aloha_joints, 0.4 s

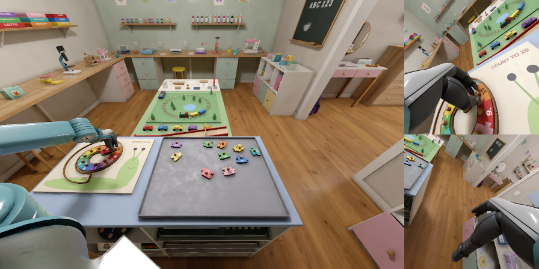R joints 87 122 -43 121 111 -78 8, 311 -480 352, 0 0 -100, 100 0 0, 96, tips 15 -12 123, 21 106 124, 4 106 125. L joints 92 105 -108 101 46 -42 71, 367 656 43, 0 3 -100, -66 -75 -2, 13, tips 15 -31 124, 24 -61 126, 7 -58 125. Torso joints 227. Base. Head 29 41. Camera 176 42 530, 66 37 -65, 49 -87 0
[1.598, 1.824, -1.877, 1.758, 0.801, -0.739, 1.237, 0.14, 0.015, -0.031, 0.124, 0.024, -0.061, 0.126, 0.007, -0.058, 0.125, 1.526, 2.128, -0.757, 2.120, 1.941, -1.358, 0.137, 1.00, 0.015, -0.012, 0.123, 0.021, 0.106, 0.124, 0.004, 0.106, 0.125, 0.227, 0.000, 0.000, 0.000, 0.514, 0.710]

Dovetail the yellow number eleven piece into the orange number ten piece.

[1.670, 1.832, -1.850, 1.895, 0.808, -0.853, 1.197, 0.25, 0.015, -0.028, 0.124, 0.024, -0.066, 0.126, 0.007, -0.066, 0.125, 1.526, 2.128, -0.764, 2.123, 1.938, -1.353, 0.138, 1.00, 0.015, -0.012, 0.123, 0.021, 0.106, 0.124, 0.004, 0.106, 0.125, 0.229, 0.000, 0.000, 0.000, 0.513, 0.710]
